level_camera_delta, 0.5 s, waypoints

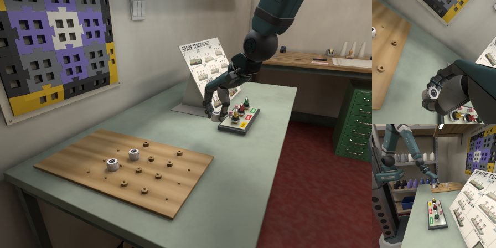R 90 270 644, 2 100 1, -62 0 78, 21, tips 15 28 124, 24 64 125, 6 64 125. Base. Camera 375, 0 42 91, 100 0 0

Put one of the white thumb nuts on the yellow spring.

R569501602500526500485t501512496i499494498m500494498 B500500500
